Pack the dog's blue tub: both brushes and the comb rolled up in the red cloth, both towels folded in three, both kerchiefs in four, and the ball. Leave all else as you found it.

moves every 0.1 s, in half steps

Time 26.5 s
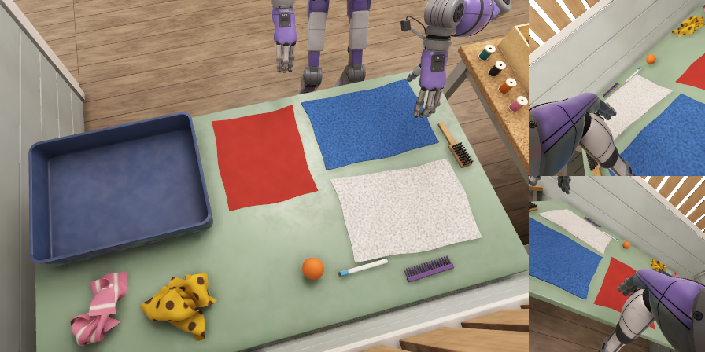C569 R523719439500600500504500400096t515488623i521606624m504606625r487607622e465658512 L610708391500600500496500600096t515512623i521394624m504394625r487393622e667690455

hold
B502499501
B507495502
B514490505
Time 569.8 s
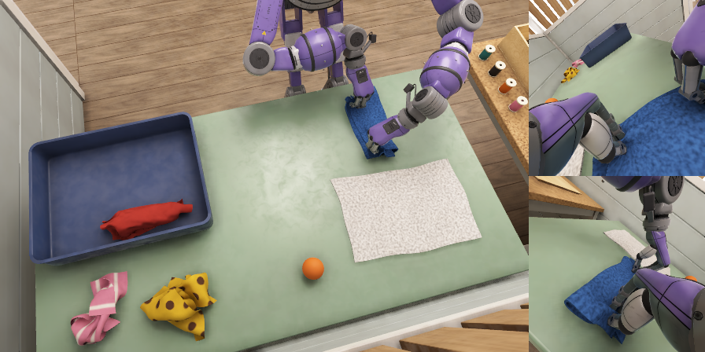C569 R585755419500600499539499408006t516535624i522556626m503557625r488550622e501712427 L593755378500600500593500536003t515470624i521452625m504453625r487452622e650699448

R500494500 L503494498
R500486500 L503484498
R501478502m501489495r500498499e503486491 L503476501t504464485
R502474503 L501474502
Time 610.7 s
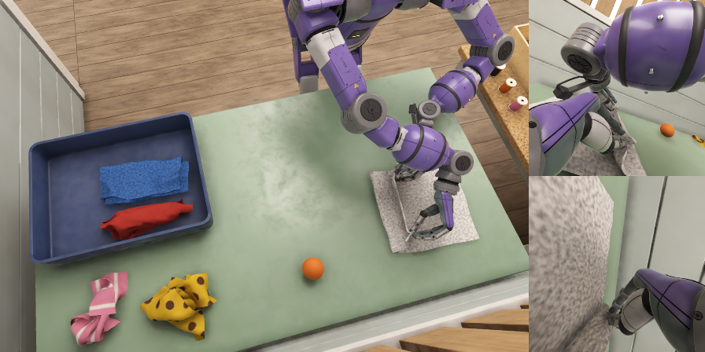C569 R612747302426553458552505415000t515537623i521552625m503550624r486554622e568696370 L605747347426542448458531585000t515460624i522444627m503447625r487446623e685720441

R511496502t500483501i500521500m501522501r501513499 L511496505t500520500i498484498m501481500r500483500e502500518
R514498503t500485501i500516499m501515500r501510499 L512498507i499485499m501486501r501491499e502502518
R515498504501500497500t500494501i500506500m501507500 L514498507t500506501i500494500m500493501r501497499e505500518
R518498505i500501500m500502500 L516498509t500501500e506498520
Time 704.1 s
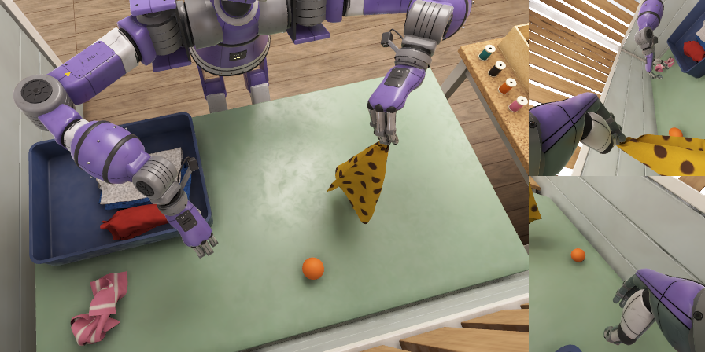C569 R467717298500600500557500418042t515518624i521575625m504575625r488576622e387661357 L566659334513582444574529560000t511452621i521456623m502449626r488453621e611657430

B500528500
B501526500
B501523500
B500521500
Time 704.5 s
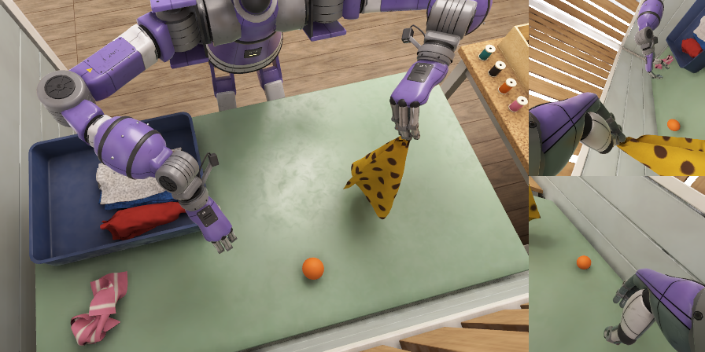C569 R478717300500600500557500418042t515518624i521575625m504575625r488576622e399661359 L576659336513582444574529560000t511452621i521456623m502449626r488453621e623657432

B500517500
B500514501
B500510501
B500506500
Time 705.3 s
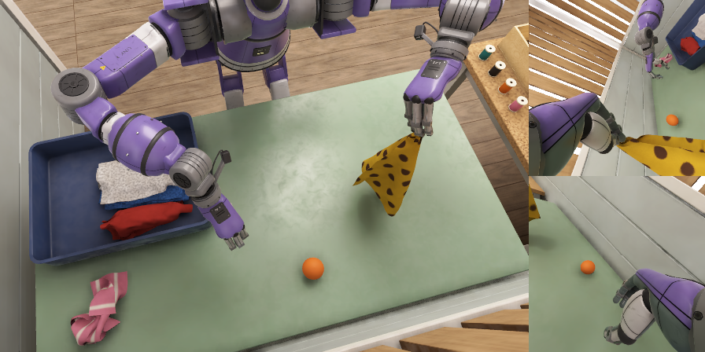C569 R484717301500600500557500418042t515518624i521575625m504575625r488576622e406661361 L582658338513582444574529560000t511452621i521456623m502449626r488453621e629657434

hold
hold
hold
hold
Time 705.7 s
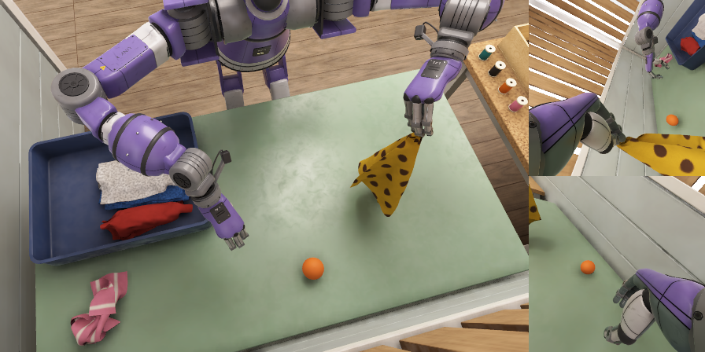C569 R484717301500600500557500418042t515518624i521575625m504575625r488576622e406661361 L582658338513582444574529560000t511452621i521456623m502449626r488453621e629657434

hold
hold
hold
hold
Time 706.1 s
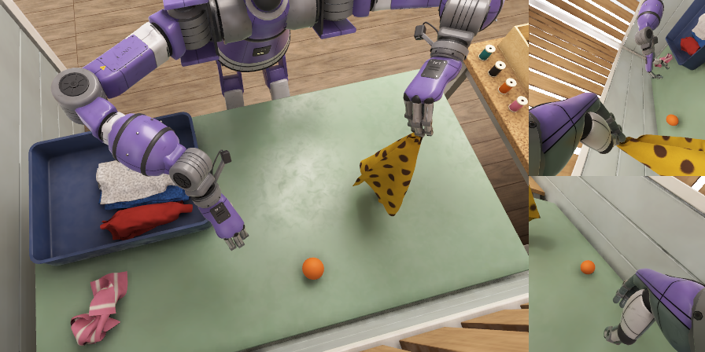C569 R484717301500600500557500418042t515518624i521575625m504575625r488576622e406661361 L582658338513582444574529560000t511452621i521456623m502449626r488453621e629657434

hold
hold
hold
hold
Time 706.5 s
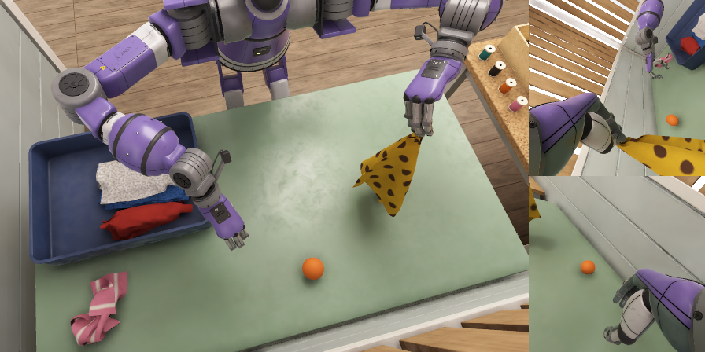C569 R484717301500600500557500418042t515518624i521575625m504575625r488576622e406661361 L582658338513582444574529560000t511452621i521456623m502449626r488453621e629657434

hold
hold
hold
hold
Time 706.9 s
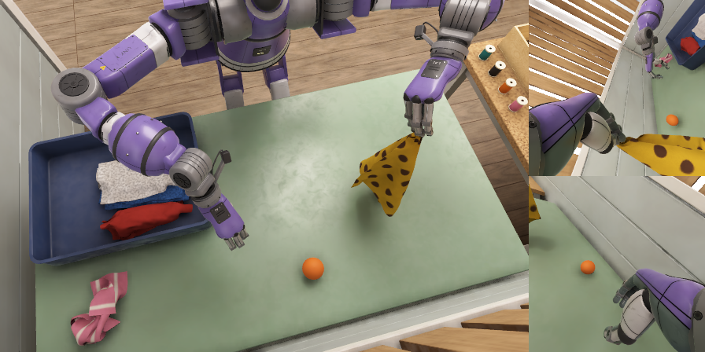C569 R484717301500600500557500418042t515518624i521575625m504575625r488576622e406661361 L582658338513582444574529560000t511452621i521456623m502449626r488453621e629657434

hold
hold
hold
R501500502501500497500i500501500m500501500r500501500
R513498508504504488500t500496500i500504500m500504500r500504500
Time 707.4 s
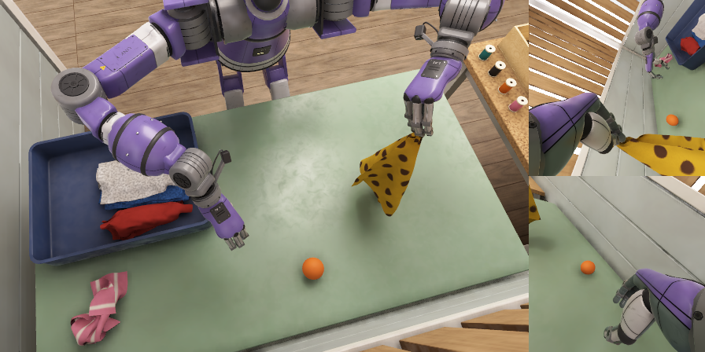C569 R484717302501600500557500418042t515518624i521575625m504575625r488576622e405661361 L582658338513582444574529560000t511452621i521456623m502449626r488453621e629657434

R526496516507510478500
R531496520508512473500r500503500
R532498519509512470500
R532500519509510470500
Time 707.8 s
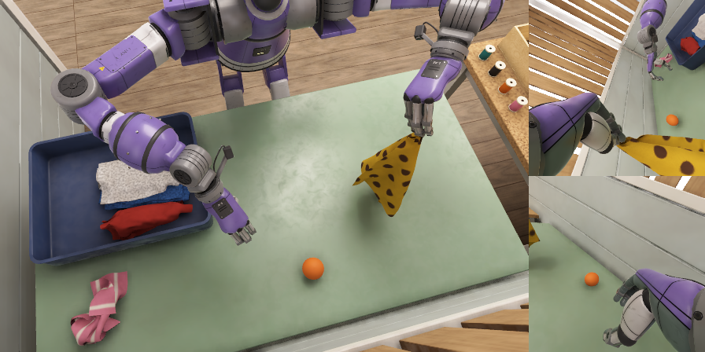C569 R491716306520598505550494413050t515514624i521579625m504579626r488580622e404664362 L582658338513582444574529560000t511452621i521456623m502449626r488453621e629657434

R535498520509510470500
R537500519510510469500
R538502520511510471500
R538502518511508471500
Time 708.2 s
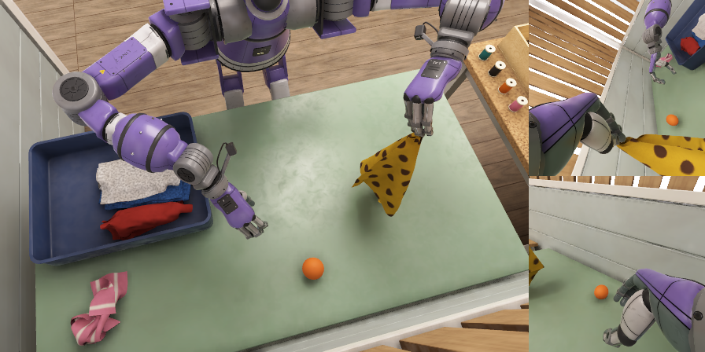C569 R500716310542590510541491409050t515514624i521579625m504579626r488580622e403667363 L582658338513582444574529560000t511452621i521456623m502449626r488453621e629657434

R540502516511508471500e505514497
R541504518513508469500e502512496
R543504517513506469500e504520495
R543506517511506471500
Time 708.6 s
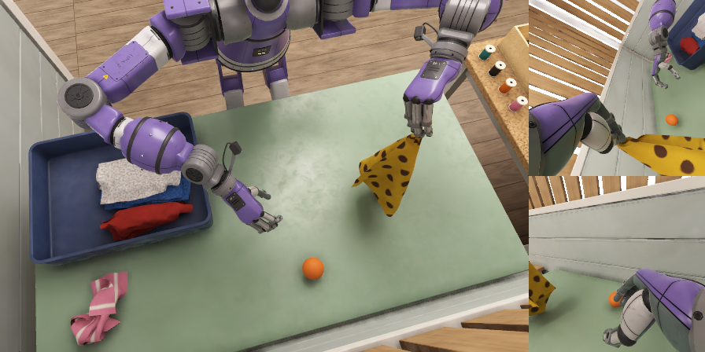C569 R509716314562577515534491406050t515514624i521579625m504579626r488580622e404671362 L582659338513582444574529560000t511452621i521456623m502449626r488453621e629658434

R544502516511506471500
R544508519514506471500
R543508514513506469500
R545508513513506469500
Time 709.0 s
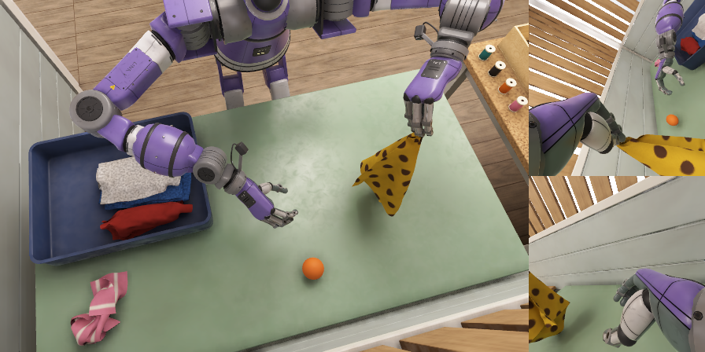C569 R520717318578560518528493404050t515514624i521579625m504579626r488580622e407681361 L582658338513582444574529560000t511452621i521456623m502449626r488453621e629657434

R546510515514504471500
R546510515513504472500
R549510515513504469500
R548510514513504469500
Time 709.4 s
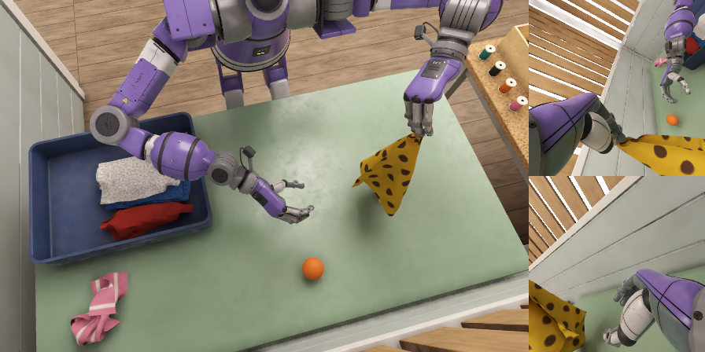C569 R531718321589540521524497403050t515514624i521579625m504579626r488580622e412696361 L582658338513582444574529560000t511452621i521456623m502449626r488453621e629658434

R544512511513502472500
R527508508508502483500
hold
R500498500502500499500
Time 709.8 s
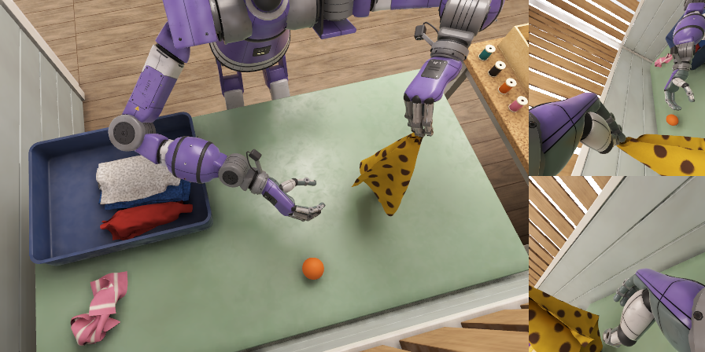C569 R537719322594526522523500403050t515514624i521579625m504579626r488580622e417707364 L582658338513582444574529560000t511452621i521456623m502449626r488453621e629658434

R500500500
hold
hold
hold
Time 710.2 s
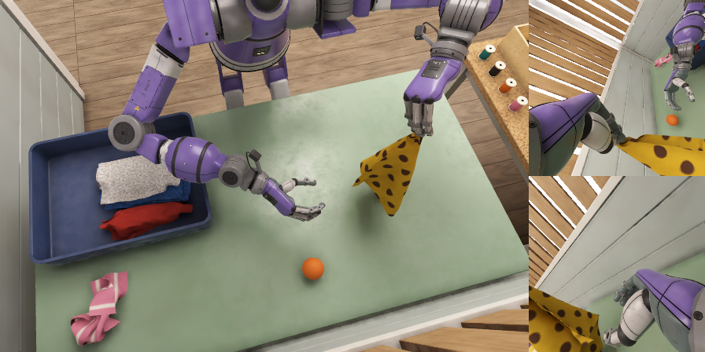C569 R537719322594526522523500403050t515514624i521579625m504579626r488580622e417707364 L582658338513582444574529560000t511452621i521456623m502449626r488453621e629658434

R525504505500490500500t500506500i500495500m500495500r500495500
R553506510500478500500
R566506511500474500500i500495500m500495500r500495500
R564508512498476501500t500501500i500499500m500499500r500496500
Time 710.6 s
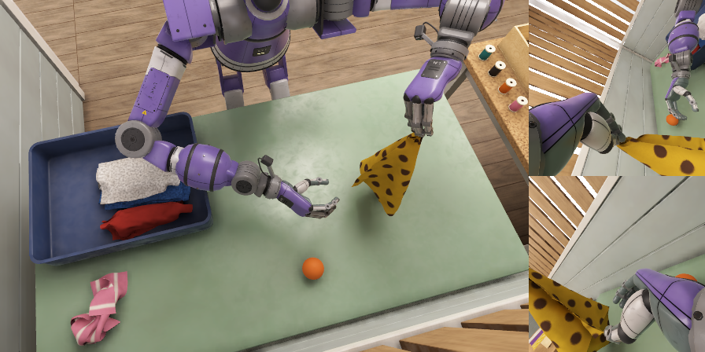C569 R548720325590525536537500407039t515520624i521574625m504574625r488574622e424701355 L582659338513582444574529560000t511452621i521456623m502449626r488453621e629657434

R559510516498482501500t501507499i500496499m500498499
R557510517500486500500t500501500i500498500m500498500
R548508514500492500500t500505500i500497500m500498500
R536506510t501515497i500491499m500495499
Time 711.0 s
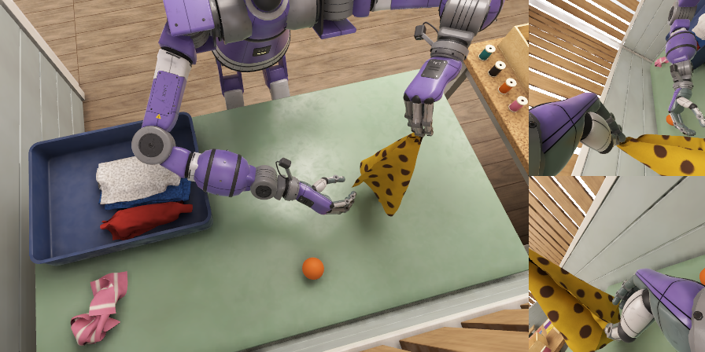C569 R559722329586526544546500411032t515524624i521571625m504572625r488572622e436697349 L582658338513582444574529560000t511452621i521456623m502449626r488453621e629657434

R528508510t500504500i500498500m500499500
R527506511t500495501i500503501
R527508515i500505501
R527508515
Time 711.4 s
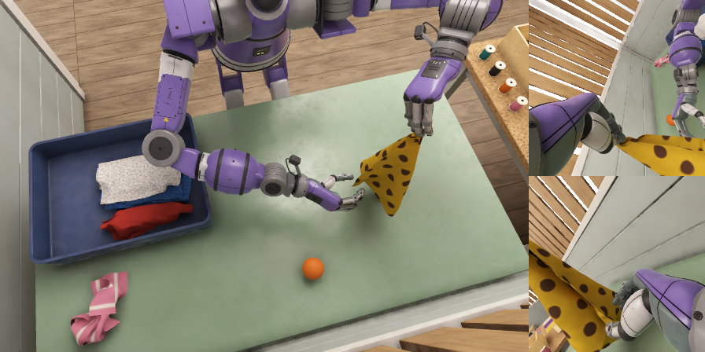C569 R565724331586526544546500411032t515524624i521571626m504571625r488572622e441702350 L582658338513582444574529560000t511452621i521456623m502449626r488453621e629657434

R526510516
R520508515
R512506511
hold
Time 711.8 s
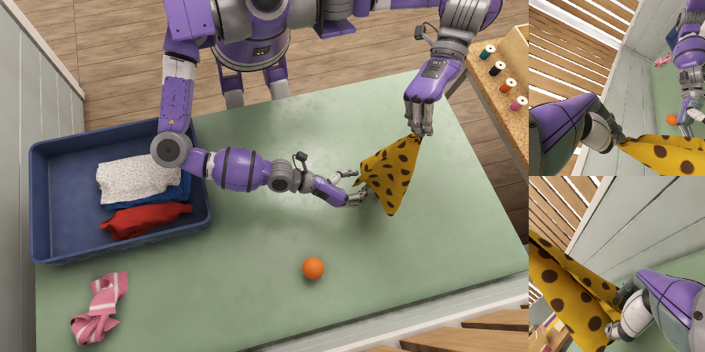C569 R569725334586526544545500411033t515523625i521571626m504571625r488572622e444707351 L582658338513582444574529560000t511452621i521456623m502449626r488453621e629658434

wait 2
Rt500506500i500494500m500495500r500495500
hold
Rt500506500i500494500m500495500r500495500
Rt500505500i500494500m500495500r500495500
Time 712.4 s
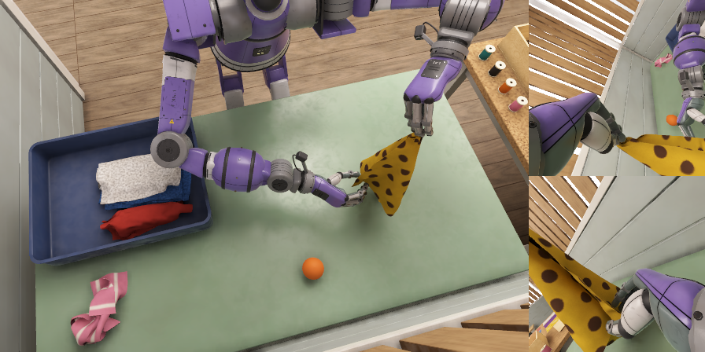C569 R569725334586526544545500411022t515528625i521565626m504566625r488567622e444707351 L582658338513582444574529560000t511452621i521456623m502449626r488453621e629658434

Rt500504500i500494500m500495500r500495500
Rt500505500i500494500m500495500r500495500
R503500501t500505500i500494500m500495500r500495500
Rt499505500i500494500m500495500r500495500
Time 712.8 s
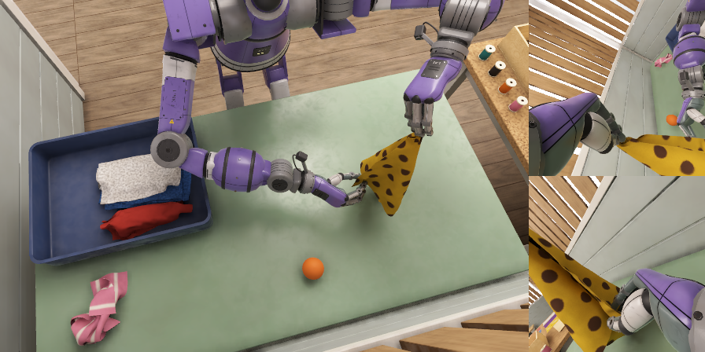C569 R569725334586526544545500411010t516534625i521558626m504560625r488561622e445707351 L582658338513582444574529560000t511452621i521456623m502449626r488453621e629658434

R500500500t499505500i500493500m500495500r500495500
Rt500505500i500493499m500495500r500495500
Rt500505500i500492498m500495500r500495500
Rt500506500m500495500r500495500
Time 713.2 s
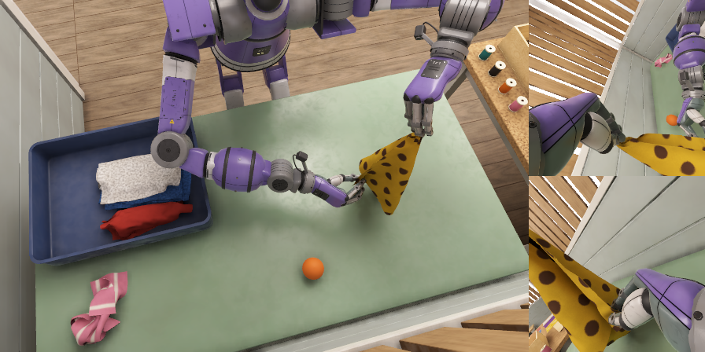C569 R569725334586526544545500411000t515539625i521551626m504553626r488554622e445707351 L582658338513582444574529560000t511452621i521456623m502449626r488453621e629658434

Rt500508500m500494500r500495500
Rt501507499i499497499m500496500r500494500
Rt502514495i499490497m500494498
Rt503526491i498485494m501492496
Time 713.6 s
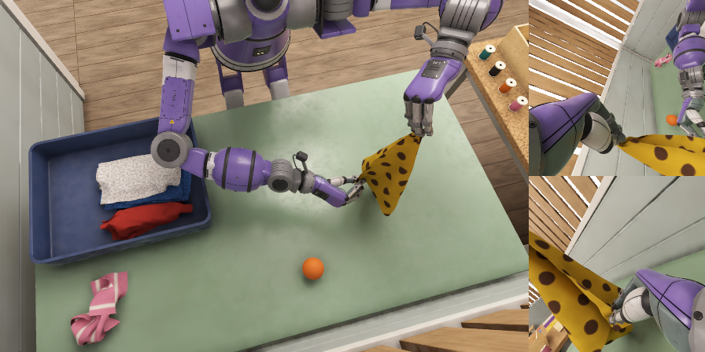C569 R569725334586526544545500411000t514540626i522551626m504550627r487548622e445707351 L582658338513582444574529560000t511452621i521456623m502449626r488453621e629658434

Rt504533486i497481491m501490494
Ri497482492
hold
hold
